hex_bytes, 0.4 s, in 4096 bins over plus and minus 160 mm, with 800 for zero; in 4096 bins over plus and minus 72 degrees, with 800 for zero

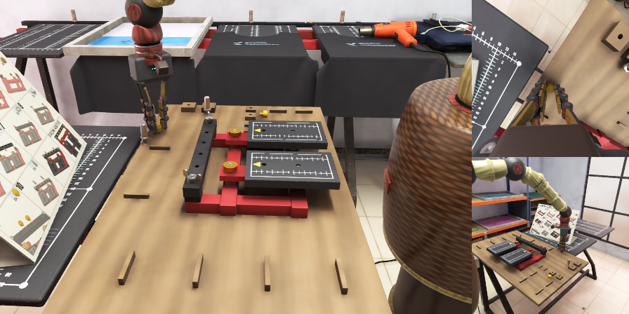R -204 415 906, 0 100 0, 84 0 54, 18. Camera 461, 0 50 87, 100 1 0

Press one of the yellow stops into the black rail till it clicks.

7DB7F9538800800800ECE
